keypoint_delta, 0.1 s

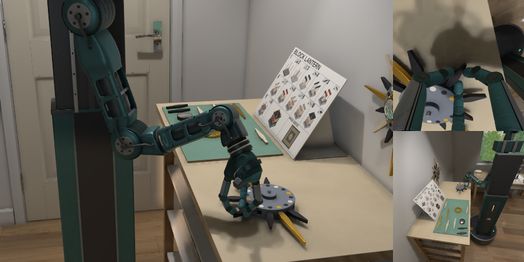R 130 711 1192, 0 100 0, -73 0 68, 20, tips 0 -19 153, 16 9 152, -16 9 152. Base. Camera 742, 1 39 92, 100 -2 0

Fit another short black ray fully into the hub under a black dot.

R501500501488500509510500489t500503499i500499500m502497498 B500500500
